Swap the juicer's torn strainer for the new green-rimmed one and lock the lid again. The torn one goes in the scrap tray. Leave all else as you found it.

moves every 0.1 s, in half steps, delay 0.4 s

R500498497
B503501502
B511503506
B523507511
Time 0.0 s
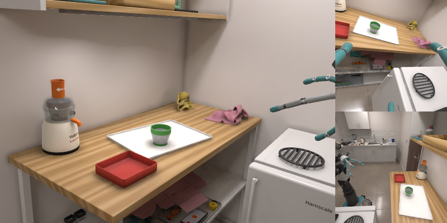C517 R598558456463551578592507539175t500404700i583548700m417548700e655480473

B535511516
B545514521
B552517526
B558519529
B562520530
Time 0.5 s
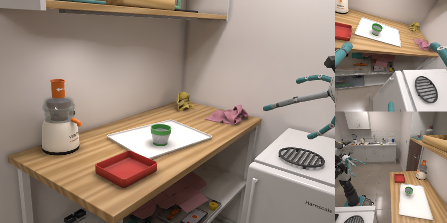C517 R588558459461551576591507542175t500404700i583548700m417548700e643480477

B564520531
B564520531
B561519530
B556518528
B548515524
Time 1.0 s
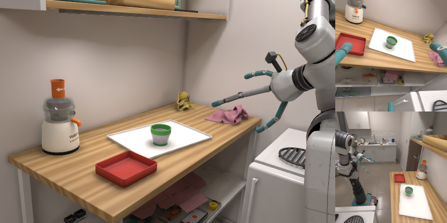C517 R549558466453551572586506551175t500404700i583548700m417548700e603480489

B540512520
B529509515
B518506509
hold
hold
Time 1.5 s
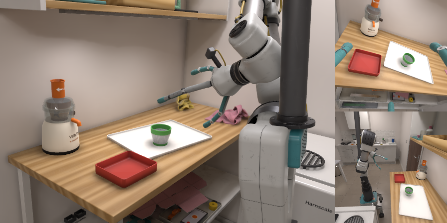C517 R514558468447551567581506559175t500404700i583548700m417548700e566480497

R502498499 B500500500
R490500503502500499500t500506500i495497500m505497500
R473500508503502498500t500512500i490494500m510494500
R456500515505504496500t500512500i490494500m510494500
R436500523506504495500t500511500i491495500m509495500
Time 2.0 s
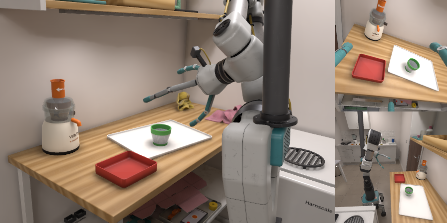C517 R509558469445551566580507560175t500404700i583548700m417548700e560480499

R412502534509506493500t500511500i490495500m510495500e455524523
R397502544511506491500t500511500i491495500m509495500
R389502548512506490500t500511500i491494500m509494500
R386502550512506490500t500511500i491494500m509494500
R385502551512506490500t500511500i490495500m510494500e449528510
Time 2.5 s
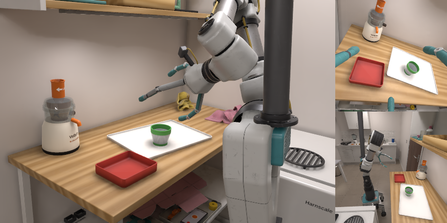C517 R498558474449551569581502558142t500423700i567539700m433539700e552483501

R383502553512506490500t500511500i490495500m510495500e451524503
R385500551512506490500t500511500i490495500m510495500
R384502550512506490500t500511500i490494500m510494500
R383502553511508488500t500511500i490494500m510494500
R384502550511508488500t500504499i495497499m505497499
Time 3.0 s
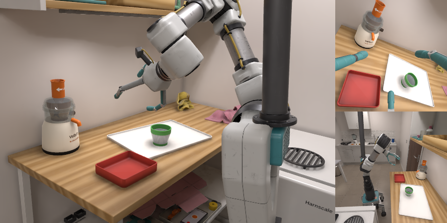C517 R474559486458549576584490553106t500442700i552530700m448530700e540489503

R385500551511506488500t500518497i478487496m522488496
R385500551511506488500t500502500i498498500m502499500e440526476
R385500551510506487500
R384500550510506487500
R384502550508506488500
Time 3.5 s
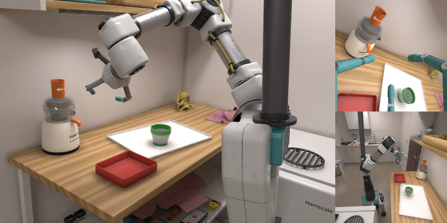C517 R449560498468546583586477546068t500459699i535520698m465520698e527495501

R383502553508508488500
R385502551508508488500
R386502550509506485500
R399502543507506487500
R412500537507504489500
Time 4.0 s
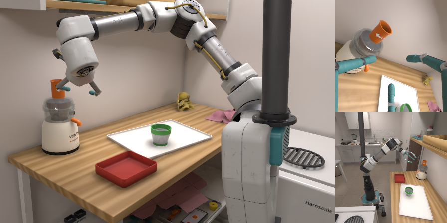C517 R424561511478544587585465539073t500457699i538521699m462522699e512502494

R436498526505502493500
R457498517505500496500
R478496508502500499500
hold
R499498498
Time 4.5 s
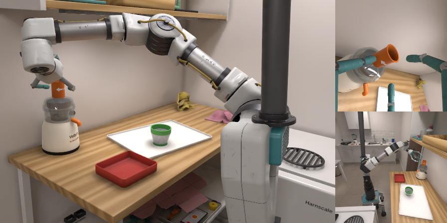C517 R403561521487541590583455532073t500457699i538521699m462522699e497515483

hold
hold
hold
R502496496
R502494493
R504494492
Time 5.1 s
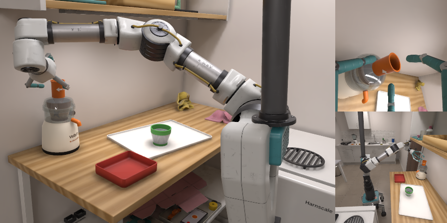C517 R400561523488541590583455532073t500457699i538521699m462522699e495517482

hold
hold
hold
R502500506
R501502514
R503506529
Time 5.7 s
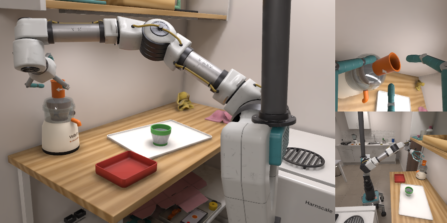C517 R400561522487541590583455532073t500457699i538521699m462522699e495517482

R500508538
R498508545
R498506545
R497504538
R498502527
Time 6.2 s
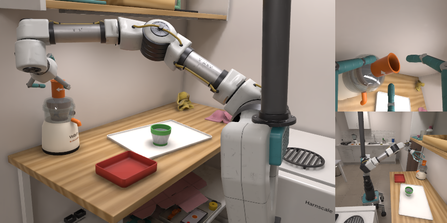C517 R400562526487541590583455532073t500457699i538521699m462522699e495517484

R500498516
hold
hold
R502498496t500503500i497499500m502498500
Rt500508500i493496500m507496500
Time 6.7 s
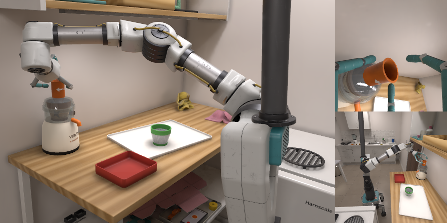C517 R400564535488541590583455532073t500457699i538521699m462522699e496519487

Rt500512500i489494500m510494500
Rt500512500i490494500m510494500
Rt500512500i489494500m510494500
Rt500502499i499500499m502499499
Rt500512496i488493496m516490495
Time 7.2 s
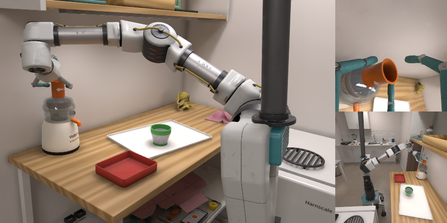C517 R400564535487541590583455532058t500465700i531518700m469518700e496519487

Rt500523492i476486490m530481489
Rt500531490i468481486m538476484
Ri479488490m536474484
Rt500528491i493496497
Rt500527492i501501502m534471485
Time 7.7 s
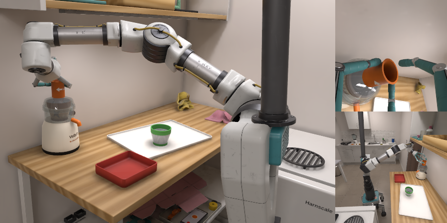C517 R399564535487541590583455532037t500471699i511506695m473518699e496519487

R506492498502500499500
hold
Rm533470484
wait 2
R506492498502496499500
R506492498502490499500m533469485
R509490498502482499500
R509490498502474499500
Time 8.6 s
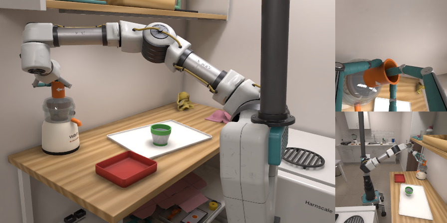C517 R399564535487541590583455532032t500472698i493496688m475519699e496519488

R512490498500466500500
R513490500500460500500
R513490500500454500500
R513492500502452499500
R511492501502452499500m533470485
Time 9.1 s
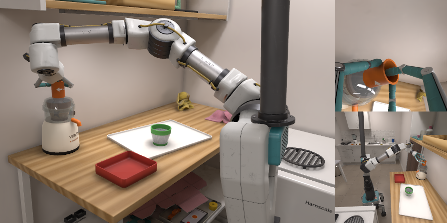C517 R399564535475540588578454543032t500472698i493496688m474518699e502514494

R511492501500454500500e579486567
R511490501500454500500
R511492501500454500500
R510490502502452499500m532468484
R510490502502452499500
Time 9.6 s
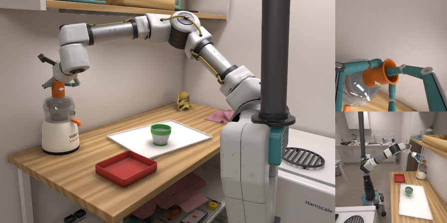C517 R399564535450540577562454564033t500471698i493496688m474518699e515509507

R510490502502454499500
R510492502500454500500
R510492502500454500500
R508492504500452500500
R508492504502452499500
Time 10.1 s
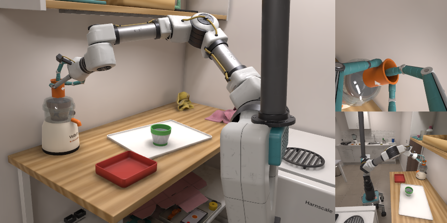C517 R399564534425541553534454582033t500471698i493496688m474518699e536510523

R508492504500454500500e553560550
R508492504500458500500e542564546
R507490502501464502500
R506490501501472502500m531466484
R506490501501480502500
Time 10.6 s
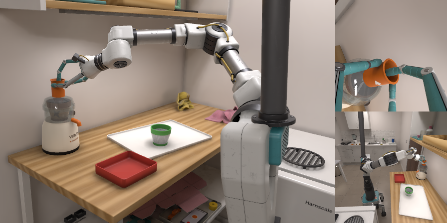C517 R399564534412541525503455589032t500472698i493496688m474519699e550519534

hold
hold
hold
hold
R505492496501496502500t501525493i503502502m526468487
